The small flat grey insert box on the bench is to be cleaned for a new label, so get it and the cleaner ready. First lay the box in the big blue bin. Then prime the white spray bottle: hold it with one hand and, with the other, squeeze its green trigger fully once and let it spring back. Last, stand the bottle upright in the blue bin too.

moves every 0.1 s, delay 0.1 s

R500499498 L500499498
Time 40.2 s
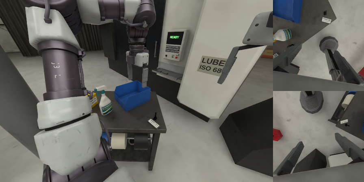C532 R571530297500600500438500578104e547480226 L503555357500600500562500422104e456486316

R500502498 L500502498
R500509498e501510502 L500509498e502510502
R499518498e501519502 L499518498e501519502
R500525498e501525502 L499524498e501525502
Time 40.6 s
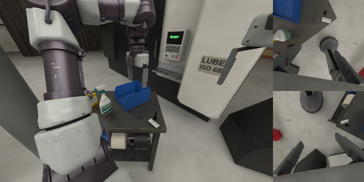C532 R571531297500600500438500578104e547480226 L503555357500600500562500422104e456487317

R500526498e501524502 L500526499e500525503
R500524498e501523502 L500524499e501524502
R499519498e500523503 L500519498e503521500
R500512498e499521504 L500511498e505516497
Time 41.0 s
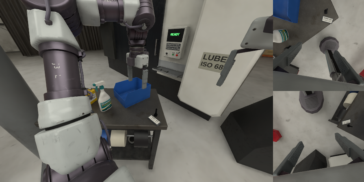C532 R571532297500600500438500578104e547480225 L503556357500600500562500422104e455487317

hold
hold
hold
R499500498
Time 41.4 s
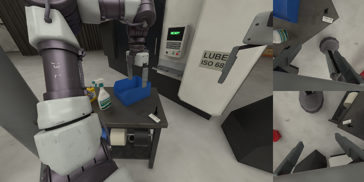C532 R571530297500600500438500578104e547480226 L503555357500600500562500422104e456486316

hold
L500500498500501500460
L503505498500504500500
L507512498500508501500
L513523499499515502500
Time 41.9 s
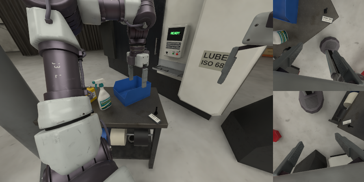C532 R571530297500600500438500578104e547480226 L504557357500600500558500419089e457487318

L518532500499522502500
L523540501499527502500
L525544501499529503500
L526547501499531503500
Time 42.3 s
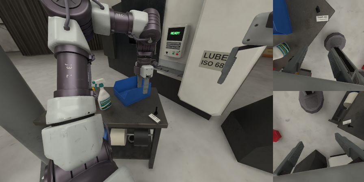C532 R571530297500600500438500578104e547480226 L512572358495600499527500404064e463491325

L527548501500532503500e529522527
L528548501501533503500e530529531
L528549502501533503500e533531529
L527548503501532503500e534531525
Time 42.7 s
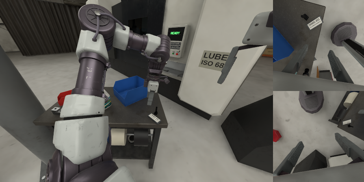C532 R571530297500600500438500578104e547480226 L523592359490599502482500402064e476501336

L526546502501531503500e534528520
L526544502502531502500e534530517
L526544502502530502500e533529514
L524544503502527502500e530533514
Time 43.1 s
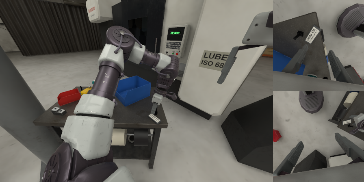C532 R571530296500600500438500578104e547480226 L534611361488599508442499418064e489512343

L521543504502524502500e528532512
L514539503502517501500
L507531502502509500500
L501521501
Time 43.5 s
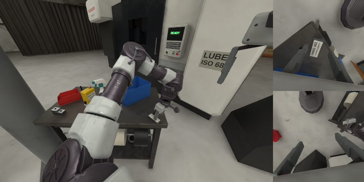C532 R571530297500600500438500578104e546480226 L540627362488598513424499435064e497523346

L500511500501501499500
L499504499
hold
L500499499
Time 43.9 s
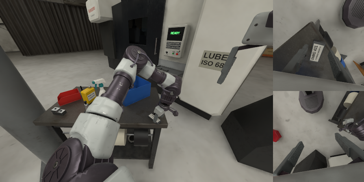C532 R571530297500600500438500578104e547480226 L540631363489598514424500436064e498525347

hold
L500499499
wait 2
L499498498
hold
L500498498
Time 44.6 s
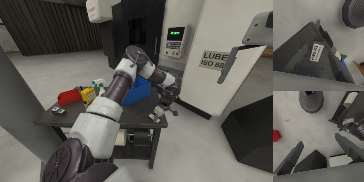C532 R571530297500600500438500578104e547480226 L540630362489598514424500435064e498525347

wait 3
L500502498500500500496
L500506498
L500512498
L500516498
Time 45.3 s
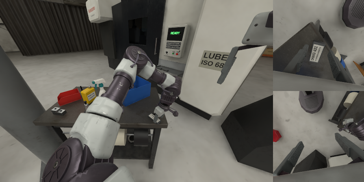C532 R571530297500600500438500578104e547480226 L540632362489598513424500435060e499526348

L500515499
L501510499500501500470
L500505499
hold
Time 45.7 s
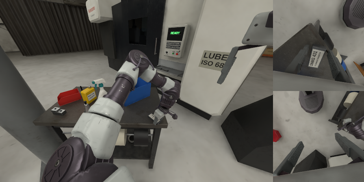C532 R571530297500600500438500578104e546480226 L540638362489598513423500436051e500529348

L499500499
hold
hold
L499494498
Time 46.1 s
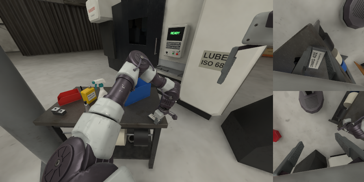C532 R571530297500600500438500578104e547480226 L540638362489598513423500436041e500529349

L498488499
L495477502
L488469505500502500500
L478463510501504500500e471482500
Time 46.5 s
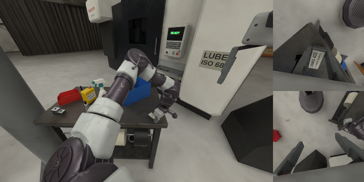C532 R571530297500600500438500578104e546480225 L539632363489599513423500436041e496524348

L469461514500506500500
L465460518500507500500
L462460520500507501500
L462460520500507501500
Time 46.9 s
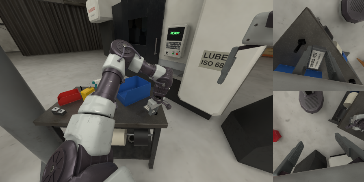C532 R571530297500600500438500578104e547480226 L527617370491599514418500443041e479517347

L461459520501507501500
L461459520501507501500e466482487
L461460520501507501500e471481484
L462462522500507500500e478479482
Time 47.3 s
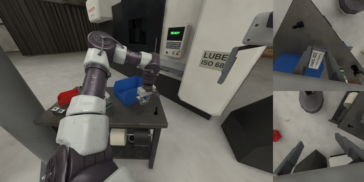C532 R571530296500600500438500578104e547480226 L511601378492599515412500452041e463510342

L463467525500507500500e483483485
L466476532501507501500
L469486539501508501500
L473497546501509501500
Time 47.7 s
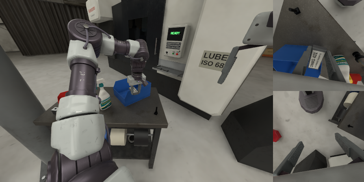C532 R571530297500600500438500578104e547480226 L497590390494599515408500461041e458506338

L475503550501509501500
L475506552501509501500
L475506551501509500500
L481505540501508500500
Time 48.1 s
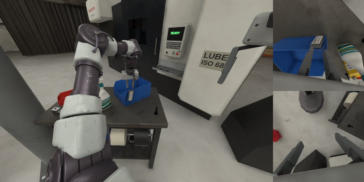C532 R571530297500600500438500578104e547480225 L487591410495599516404500473030e464511343

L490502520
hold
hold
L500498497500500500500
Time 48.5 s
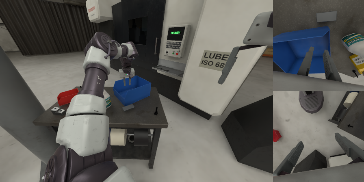C532 R571530296500600500438500578104e547480225 L483592418496599516402500479030e467513345

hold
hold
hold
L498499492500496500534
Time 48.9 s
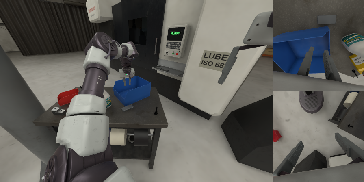C532 R571530296500600500438500578104e547480225 L483592418496599516402500479030e468514345

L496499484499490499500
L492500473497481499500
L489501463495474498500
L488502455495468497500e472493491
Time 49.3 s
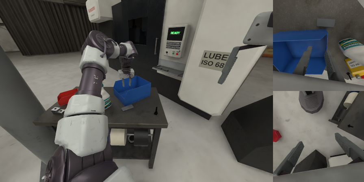C532 R571530296500600500438500578104e547480225 L481592411495599513408500461048e461512343

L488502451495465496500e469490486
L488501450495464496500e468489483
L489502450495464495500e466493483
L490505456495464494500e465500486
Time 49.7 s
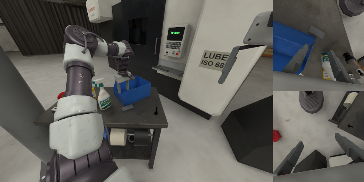C532 R571530296500600500438500578104e547480225 L476593393496600504436501423064e446508336

L491511465496464493500e468506489
L495521482497464493500e474516498
L498530497497464493500
L500536509498464493500
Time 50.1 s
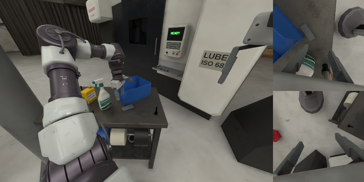C532 R571530297500600500438500578104e547480226 L474600383505600500481501402064e434514335

L501539516500465494500
L502540518501467494500
L502539516502470494500
L502536512502478496500
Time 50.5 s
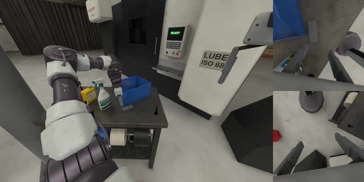C532 R571530296500600500438500578104e547480225 L474616389513599504529500404064e428530339

L502533508502486498500
L502526504501493499500
L502518501501497499500
L500508499
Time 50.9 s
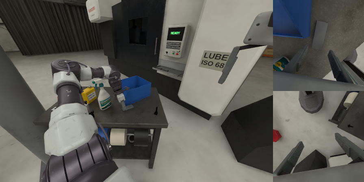C532 R571530296500600500438500578104e547480225 L475629392515599508546500411064e427538342

hold
hold
hold
hold
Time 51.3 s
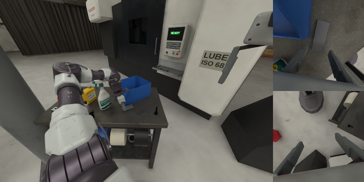C532 R571530296500600500438500578104e547480226 L475630392515598508546500411064e427539342

L501502500500500500492
L503506501500499500500
L505512501
L507515502500498500500
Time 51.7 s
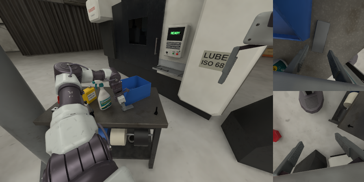C532 R571530296500600500438500578104e547480226 L476632393515598508547500412056e428540344

L506514502
L504509501500499500474
L502504500
L501501499
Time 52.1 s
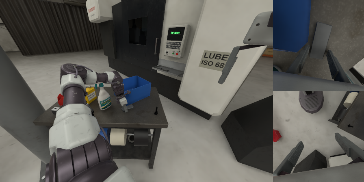C532 R571530296500600500438500578104e547480225 L478637394515599508548500412047e431541345

hold
hold
hold
L499495498
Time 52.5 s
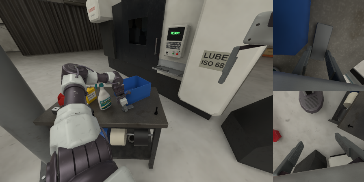C532 R571530296500600500438500578104e547480226 L478638395515599508548500412041e431542346

L499488498
L499475495
L500463492
L500452487
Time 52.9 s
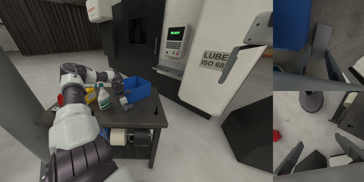C532 R571530296500600500438500578104e547480225 L478632393515599508548500412041e429538343

L499446482
L498444479e493468483
L498444480500500500500e498458480
L498449487500499500500e505459482
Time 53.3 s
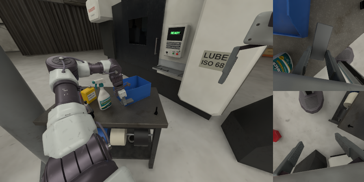C532 R571530296500600500438500578104e547480225 L478611388515598509548500413041e426526337

L499456499500498500500
L499470518499497500500
L498481536500495500500
L498492549500494500500
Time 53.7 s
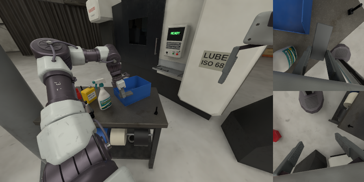C532 R571530297500600500438500578104e547480226 L478596391515599508551500414041e434516336

L498495555501494500500
L497496556501494500500
L496495553502493500500
L497496544502494500500
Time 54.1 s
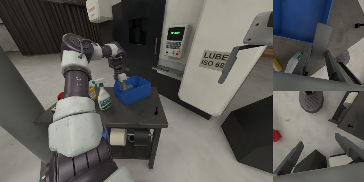C532 R571530296500600500438500578104e547480225 L476594412514599509558499419041e454517344

L498497533502496500500
L498498517501498500500
L498498505
hold
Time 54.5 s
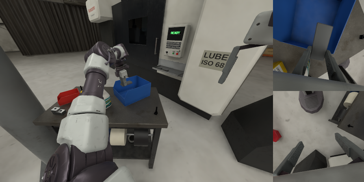C532 R571530296500600500438500578104e547480225 L476594424513599510562500422041e465522349

hold
hold
hold
hold
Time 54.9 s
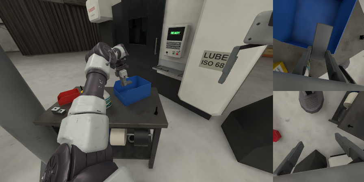C532 R571530296500600500438500578104e547480225 L476593424514598511562500422041e465522349

hold
L500498497
hold
hold
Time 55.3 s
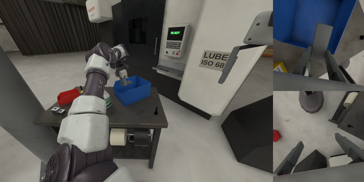C532 R571530296500600500438500578104e547480225 L476593424513599511562500422041e465522349

hold
L500506498
L500514498
L500529498
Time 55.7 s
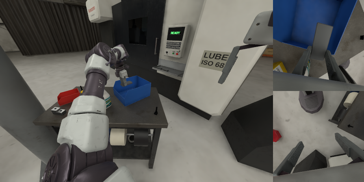C532 R571530296500600500438500578104e547480225 L476596424513599511562500422041e464523350

L499540499
L499549499
L499553498
L500554498
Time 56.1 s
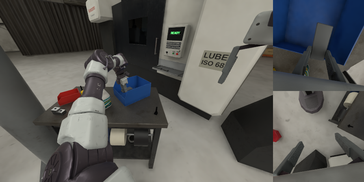C532 R571530296500600500438500578104e547480225 L476615424513599510562500422041e459531352

L500551498
L500543498
L500532498
L500519498
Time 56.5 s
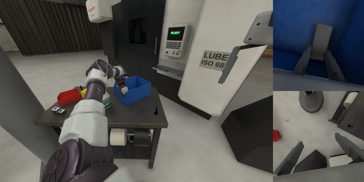C532 R571530296500600500438500578104e547480225 L476634424513599510562500422041e457541355

L500509498
L500502498
hold
hold
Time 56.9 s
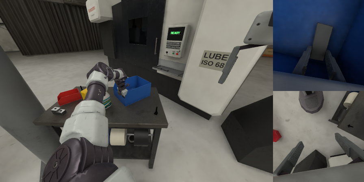C532 R571530296500600500438500578104e547480225 L476636425514598511562500422041e457543355

hold
L500500498500500500516
hold
hold
hold
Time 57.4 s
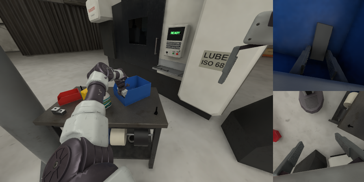C532 R571530296500600500438500578104e547480225 L476637425513599510562500422055e458543355

L499497498
L499493498
L500486498
L501473498
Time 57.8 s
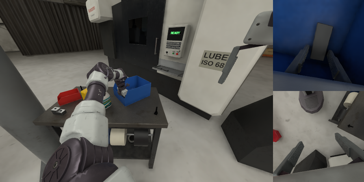C532 R571530296500600500438500578104e547480225 L476636425514599511563500422057e457542355

L500461498
L500450498
L500445497
L500445498
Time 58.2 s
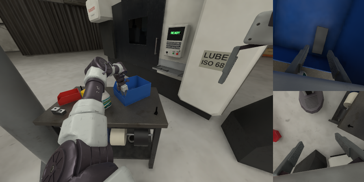C532 R571530296500600500438500578104e547480225 L476620425514598511562500422057e458532352

L500448498
L500460498
L500472498
L499486498
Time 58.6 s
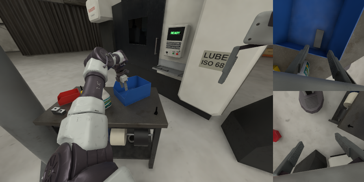C532 R571530296500600500438500578104e547480226 L476601425514598511562500422057e462525350

hold
hold
hold
hold
R497502500498503502478 L498493493502500499505
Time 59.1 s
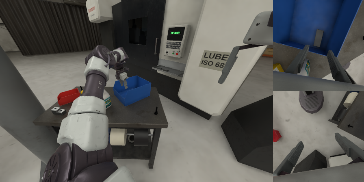C532 R571530296500600500438500578104e547480225 L476599425514599511562500422057e463524350

R493505504496507506500e511509516 L495487488503499497500
R487511511493513511500e523517526 L490477481504498494500
R482514516491519516500e533524532 L486468474506497493500
R480517520490522519500e538531535 L485463470507497492500
